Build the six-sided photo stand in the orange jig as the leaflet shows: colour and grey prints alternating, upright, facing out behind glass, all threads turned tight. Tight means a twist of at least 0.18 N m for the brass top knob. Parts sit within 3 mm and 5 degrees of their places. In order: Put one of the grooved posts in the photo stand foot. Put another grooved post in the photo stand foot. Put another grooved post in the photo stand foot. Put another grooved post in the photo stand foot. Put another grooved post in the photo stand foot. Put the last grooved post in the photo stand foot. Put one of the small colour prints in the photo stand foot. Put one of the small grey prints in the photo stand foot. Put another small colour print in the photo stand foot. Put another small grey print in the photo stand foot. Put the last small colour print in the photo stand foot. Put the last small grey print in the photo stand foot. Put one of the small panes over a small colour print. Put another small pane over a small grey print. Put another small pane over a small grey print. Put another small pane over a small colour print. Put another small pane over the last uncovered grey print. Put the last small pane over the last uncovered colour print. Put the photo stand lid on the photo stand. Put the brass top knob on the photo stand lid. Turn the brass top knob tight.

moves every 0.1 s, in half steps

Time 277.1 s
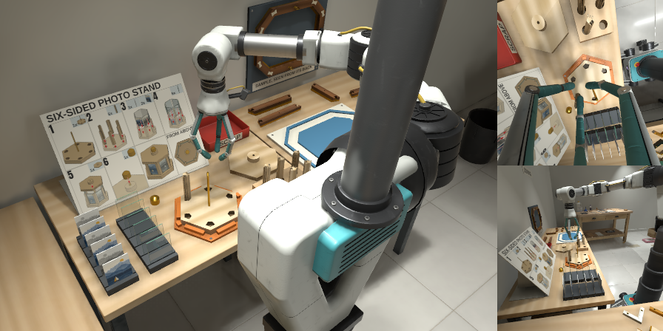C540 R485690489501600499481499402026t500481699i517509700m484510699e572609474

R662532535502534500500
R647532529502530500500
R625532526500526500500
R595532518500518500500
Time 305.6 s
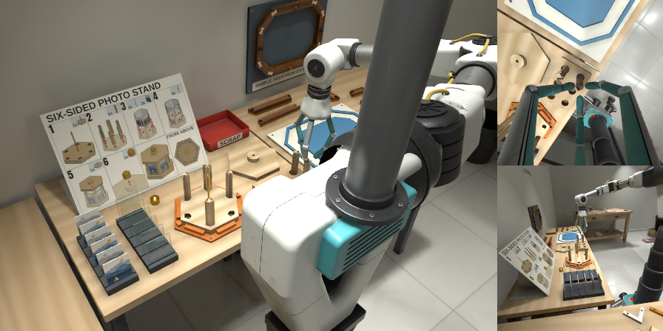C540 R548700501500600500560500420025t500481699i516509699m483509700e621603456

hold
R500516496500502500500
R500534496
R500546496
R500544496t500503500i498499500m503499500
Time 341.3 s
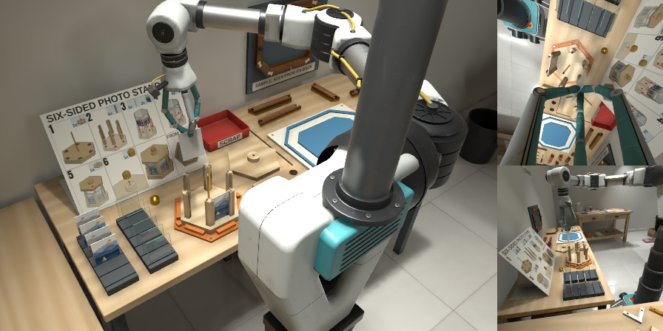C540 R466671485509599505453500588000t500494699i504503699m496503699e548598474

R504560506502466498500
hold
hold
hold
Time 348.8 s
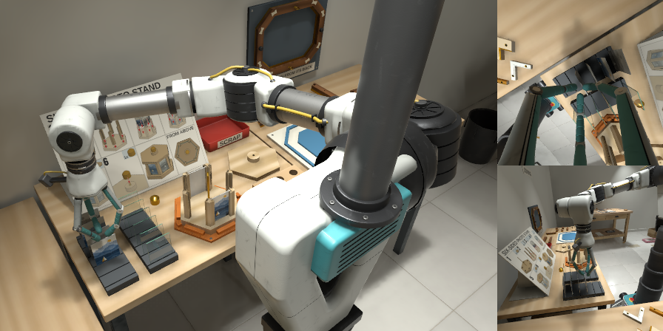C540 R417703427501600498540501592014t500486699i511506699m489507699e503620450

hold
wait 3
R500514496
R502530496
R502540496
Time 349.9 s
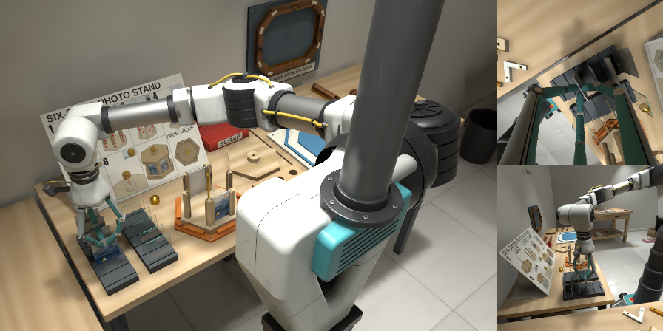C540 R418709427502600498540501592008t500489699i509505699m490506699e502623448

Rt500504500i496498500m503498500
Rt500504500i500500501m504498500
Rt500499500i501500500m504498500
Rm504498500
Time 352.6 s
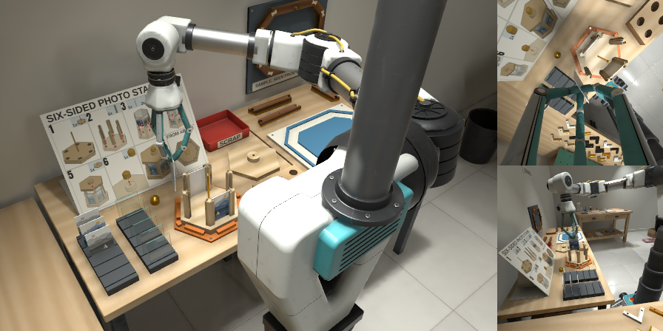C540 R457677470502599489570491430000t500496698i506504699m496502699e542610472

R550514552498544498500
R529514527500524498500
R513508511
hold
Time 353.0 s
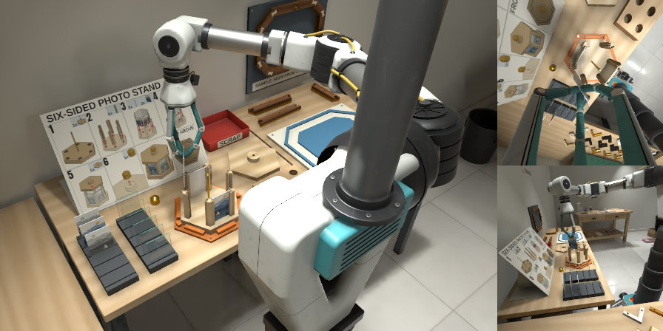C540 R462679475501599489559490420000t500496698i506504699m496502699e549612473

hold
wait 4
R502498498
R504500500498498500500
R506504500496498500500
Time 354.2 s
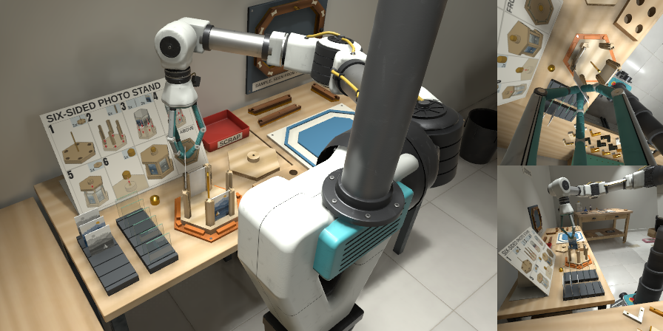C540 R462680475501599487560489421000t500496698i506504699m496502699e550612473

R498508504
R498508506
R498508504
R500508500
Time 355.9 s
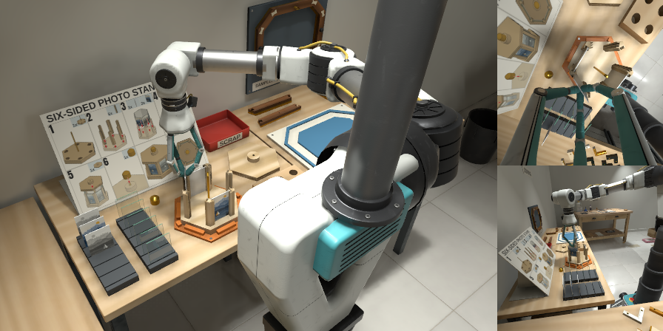C540 R462694474504600498560495420000t500496698i506504699m496502699e547617471

R500566496
R500540496
R500520496
hold
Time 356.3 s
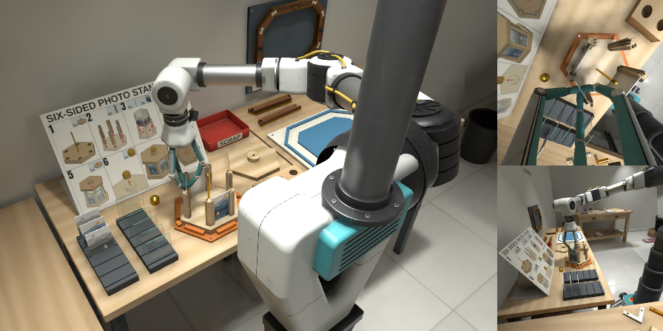C540 R462704473504600498560496420000t500496698i506504699m496502699e547621470

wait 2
Rt500511496i484490493m514492493
Rt500504499i494497498m505497498
Rt500499500i501500500m499500500
Rt500499500i501500500m499501500
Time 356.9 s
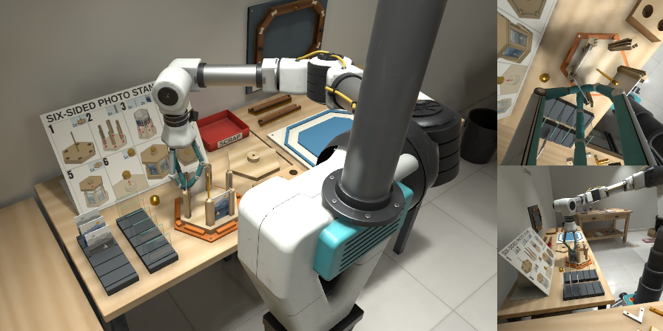C540 R462705473504600498560496420000t500495699i507505700m495503699e547621470

Rt500498500i501500500m499501500
Rt500498500i501501500m498501500
Rt500495500i503502500m496502500
Rt500495500i503502499m495503500
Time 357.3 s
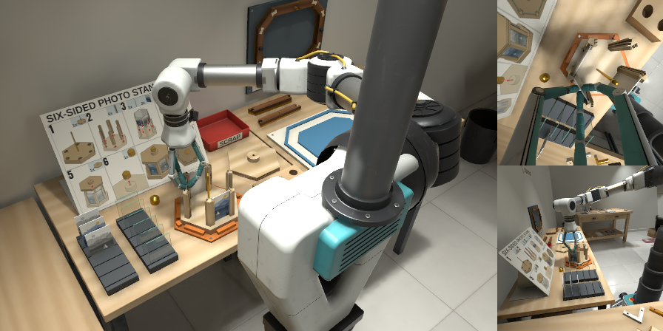C540 R462705473504600498560496420006t500491699i509506700m492504699e547621470

hold
Rt500498501i501500500
hold
R500496496
hold
R500494498
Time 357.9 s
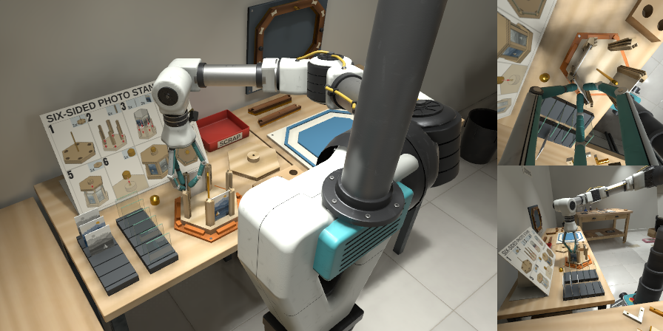C540 R462704473504600498560496420014t500487700i512507700m489507699e547621470

R500492498
R500482498
R498470496
R483454485
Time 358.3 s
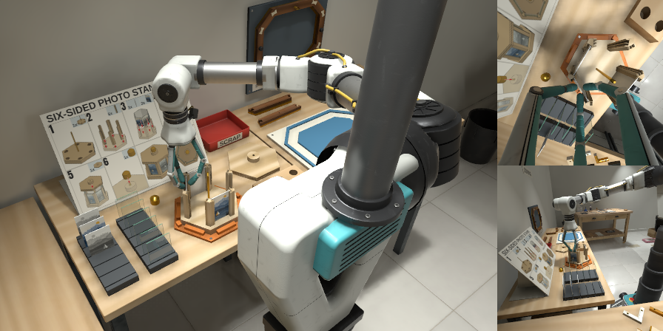C540 R462702473504600498560496420014t500487700i512507700m489507699e547621471

R463448470
R427458439
R396476415500500502500
R371494394
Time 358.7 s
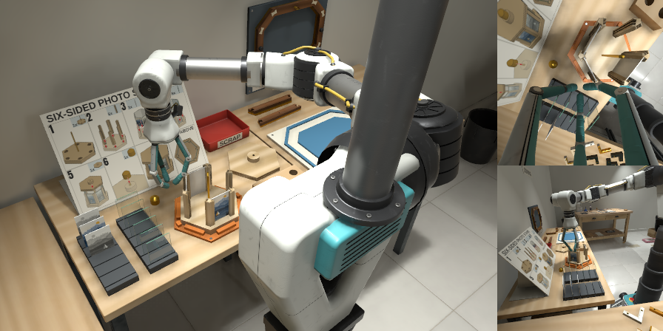C540 R450696465504600498560496420014t500487700i512507700m489507699e539618469

R361506384
R358512382500500502500
R358512382
R371514392500502504500
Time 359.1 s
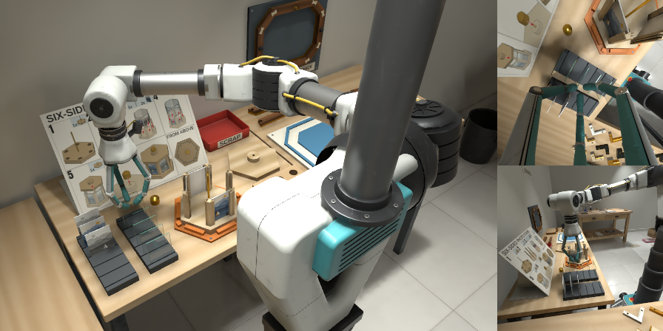C540 R430698449503600498560496420014t500487700i512507700m489507699e516620459

R385516403
R412520424
R437524445
R464518468
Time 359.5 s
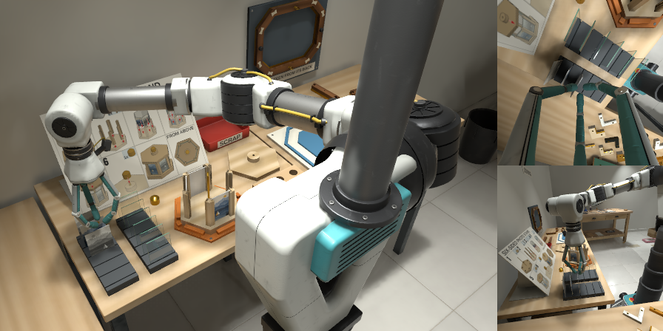C540 R413702435502600497559497419014t500487700i512507700m489507699e501621448

hold
R496502494
hold
hold
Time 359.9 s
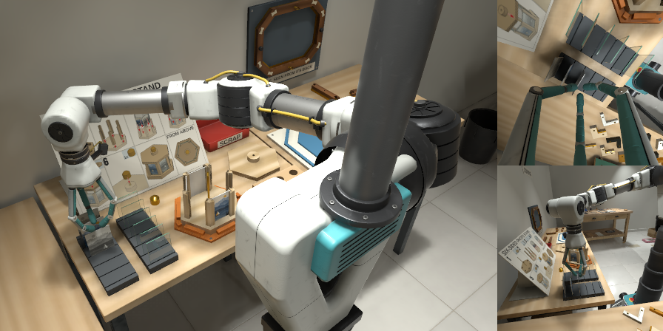C540 R412703434502600498559497419014t500487700i512507700m489507699e499622446

hold
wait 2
R500514496
R500530496
R502540496
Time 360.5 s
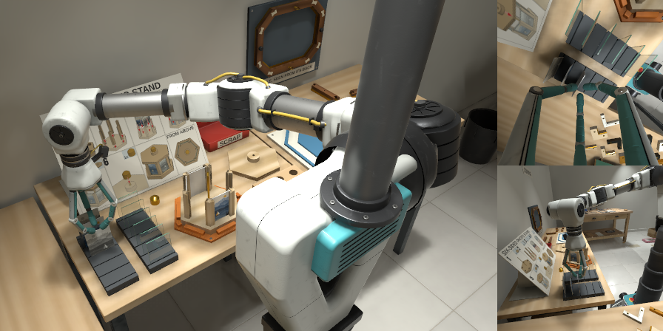C540 R412705434502600498559497419014t500487700i512507700m489507699e499622446

R502540496t500503500i497499500m502499500
R502528496t500505500i496497500m503498500
R500516496t500505500i495497500m503498501
Rt500505500i496497500m504498500
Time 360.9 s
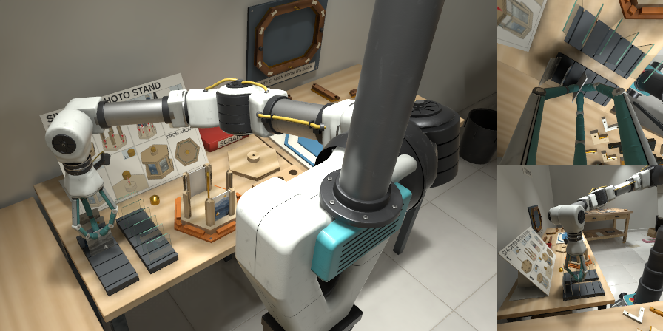C540 R412710434502600498559497419005t500492700i507504700m491505700e499625445

Rt500502500i495497500m504498500
Rt500500499i500500499m505497500
Rt500500499i501500499
Rt500505498i495497498m503498498
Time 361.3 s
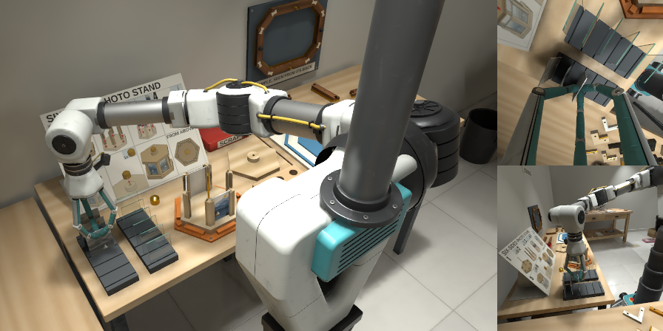C540 R412710434502600498559497419003t500491699i507504699m495504700e499625444

Rt500512496i486492495m510493494
Rt500517494i479488491m517489491
Rt500517493i479487490m520487489
Rt500517493m520488490
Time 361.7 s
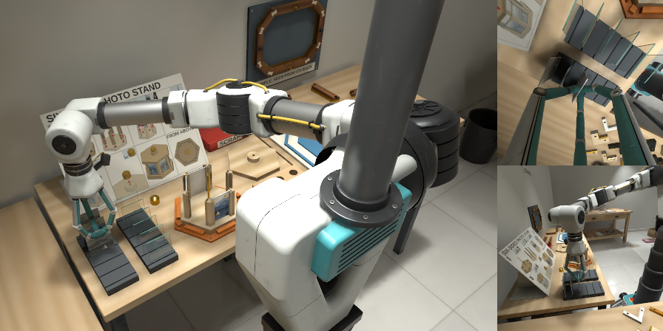C540 R412710434502600498559497419000t500494699i504503699m495503699e499625444

hold
Rt500516494
hold
R500498498
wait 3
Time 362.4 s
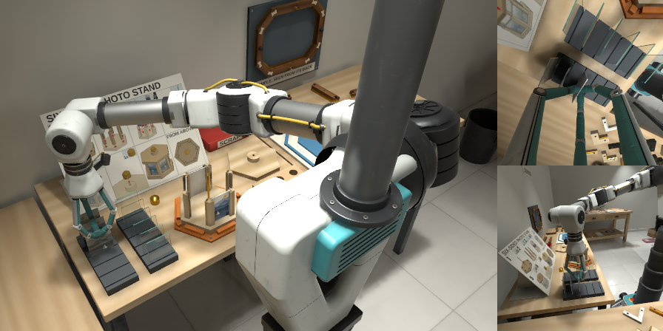C540 R412710434502600498559497419000t500494699i504504699m496504699e499625445

R500468498
R502436498
R508394504
R520370509500502500500
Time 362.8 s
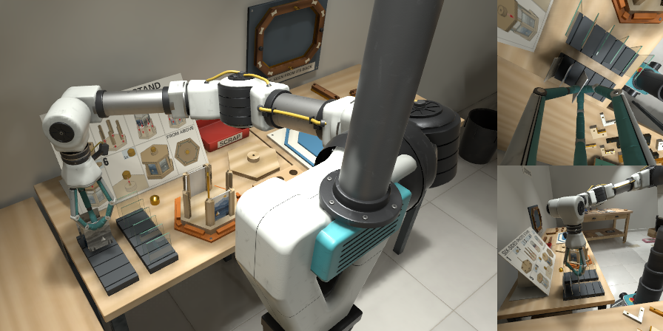C540 R413700435502600498559497419000t500494699i504504699m496504699e500622447

R551368524500514502500
R586380536500530504500
R620412551498552506500
R643440558498568506500
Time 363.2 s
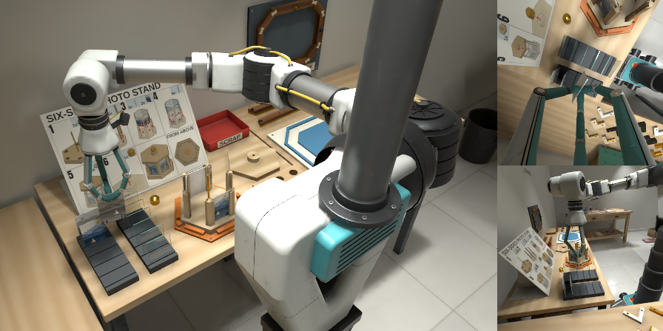C540 R426682441498600498544499410000t500494699i504504699m496503699e512614458

R655464561498582508500
R659476561498588508500
R659480561500590508500
R655482559500588508500
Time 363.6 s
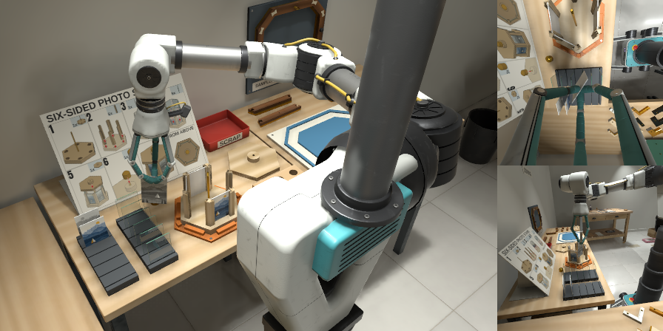C540 R451679451492600500498500400000t500494699i504504699m496503699e539615470

R641486552500578506500
R622490544502566504500
R594502532502546502500
R565510523502530500500
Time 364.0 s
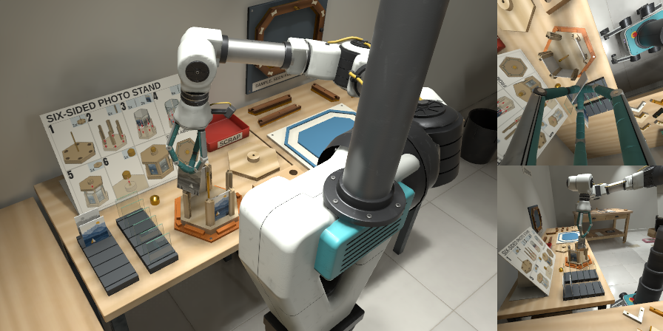C540 R469678459489599504464500407000t500494699i504504699m496503699e562615473

R537512512500516500500
hold
hold
hold
hold
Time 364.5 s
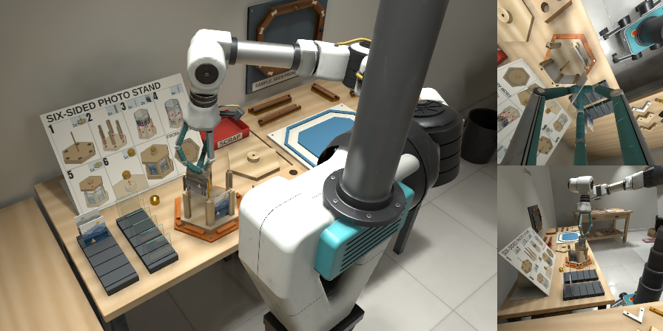C540 R473679460489599504460500408000t500494699i504504699m496503699e567615473

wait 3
R502498496
R504500496500498500500
R504502494
R502504496
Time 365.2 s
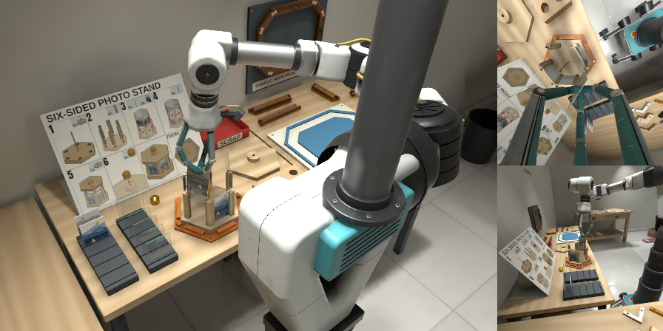C540 R473680460489599504461500408000t500494699i504504699m496503699e567615473

R500506496
R500510496
R502510496
R506508494
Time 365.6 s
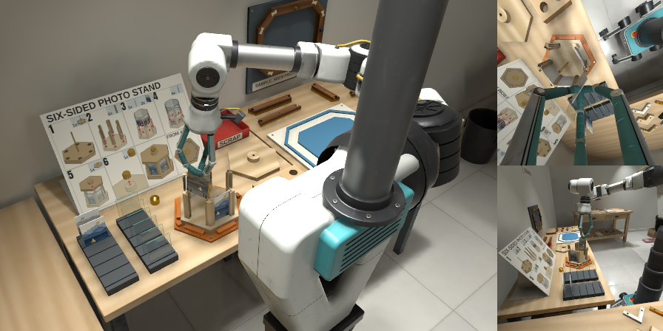C540 R473681460489599504461500408000t500494699i504504699m496503699e567616473

R508506494
R506508494
R504510496
R500512496
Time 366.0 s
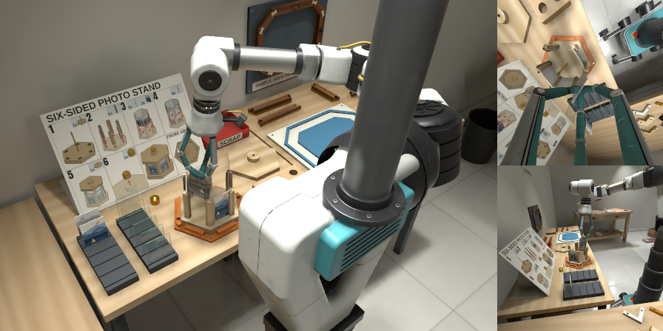C540 R474683460489599504461500408000t500494699i504504699m496503699e569617473

hold
R498506496
hold
hold
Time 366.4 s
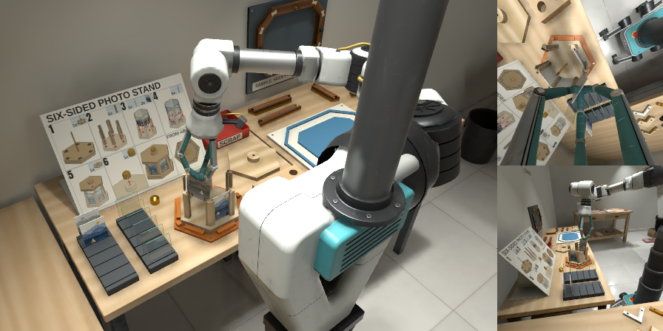C540 R474684459489599504461500408000t500494699i504504699m496503699e569618473

hold
hold
R492506502496498492500
R484518507491498484500
R478538511489500480500
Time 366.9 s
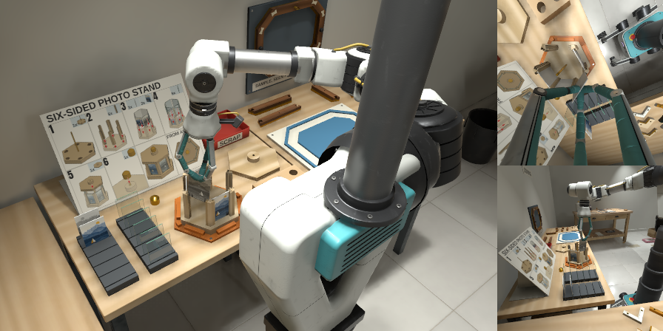C540 R473686460494600501461499408000t500494699i504504699m496503699e566618473

R478556509491500482500
R486574505
R494584500498500494500
R498578498
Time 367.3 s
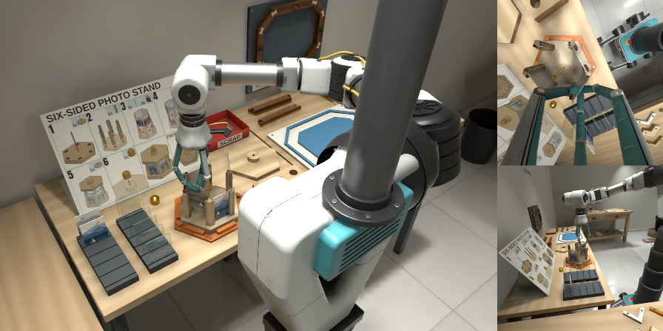C540 R471698461501600498461498408000t500494699i504504699m496503699e559622472

R500564496
R500540498
hold
R500506498
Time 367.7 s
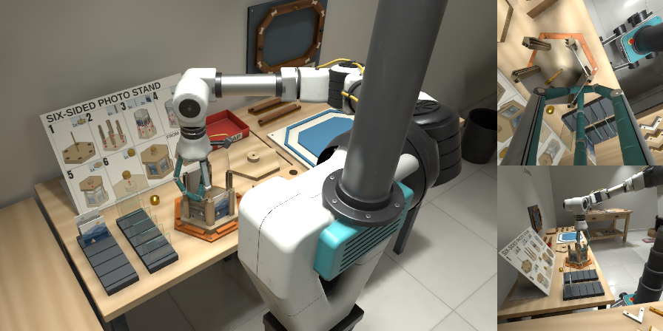C540 R471705461501600498461498408000t500494699i504504699m496503699e559626471

Re502494502
hold
hold
hold
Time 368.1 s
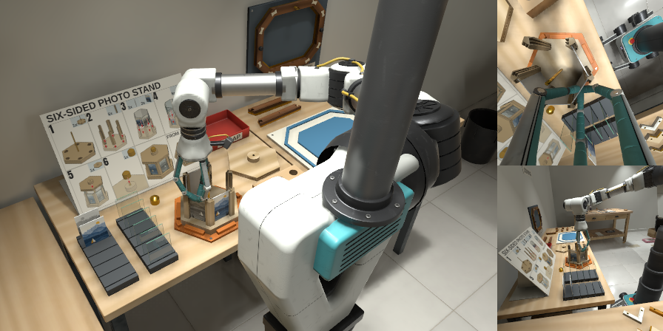C540 R471705461500600498461498408000t500494699i504504699m496503699e559625471

hold
Rt500508497i490493496m510494496
R500496496t500501500i500500501m500500501
Rt500499500i501500500m499500500
Rt500498500i501500500m499500500
Rt500498499i502500499m498500499
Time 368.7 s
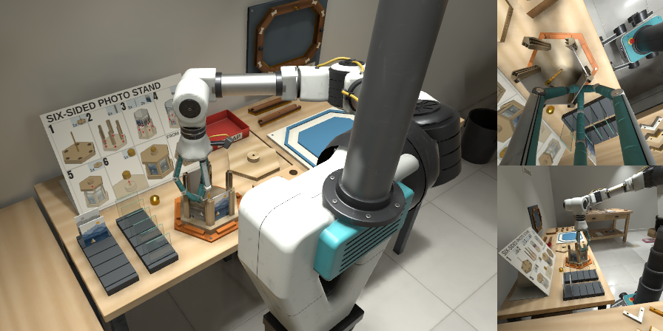C540 R471705461500600498461498408003t500491699i505505700m494505700e559625471

Rt500498499i502501499m498501499
Rt500496500i505502500m496502500
Ri505502500m496502500
hold
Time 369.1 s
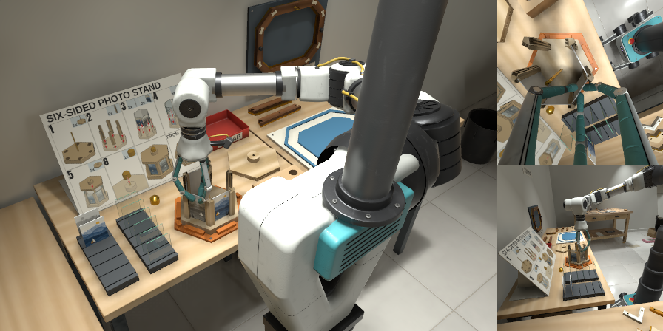C540 R471705461500600498461498408012t500488699i510507699m490507699e559625471

Rt500499501
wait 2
R500496498
hold
R500488498
R500476496
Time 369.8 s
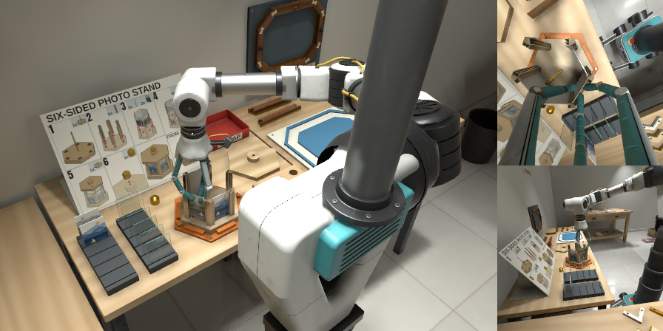C540 R471704461500600498461498408014t500487700i511507699m489507699e559625471

R492462494500498500500
R478450491500496500500
R447452482500484500500
R409464470500466500500
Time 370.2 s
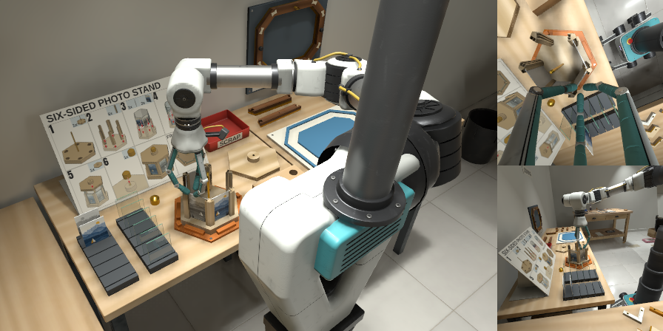C540 R467697460500600498465498406014t500487700i511507699m489507699e556623471

R374482458500446500500
R352496451500432500500
R343504447500424502500
R341510447500418502500
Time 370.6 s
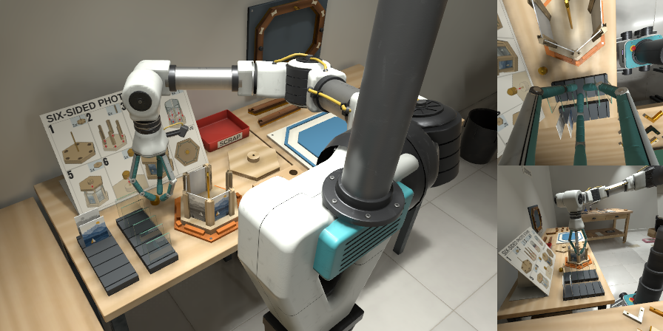C540 R444697453502600497500497400014t500487700i511507699m489507699e534622467

R343510447500418504500
R343510447500418502500
R354512451500426502500
R370512456502436502500
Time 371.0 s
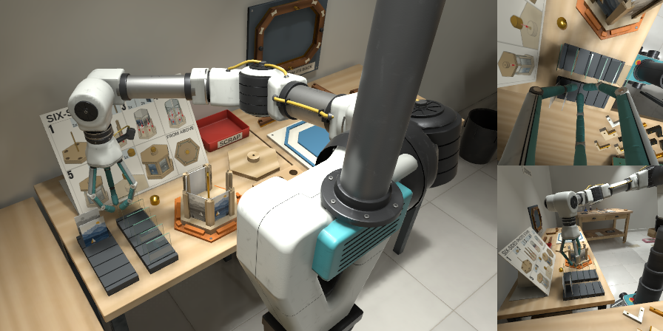C540 R423698447502600497538496408014t500487700i511507699m489507699e510620455

R394516465502452504500
R425520473502466504500
R453520482500480502500
R475514489500490502500
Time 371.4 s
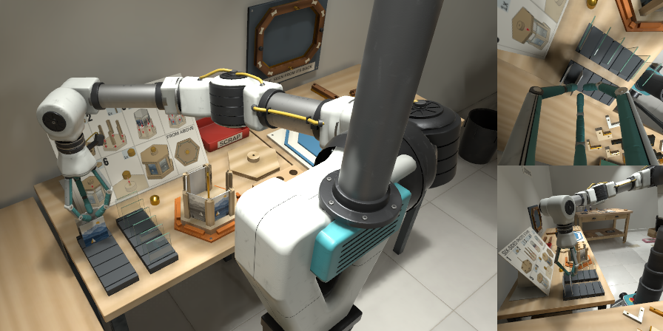C540 R408702442502600498559497419014t500487700i511507699m489507699e496619443

hold
hold
hold
hold
hold
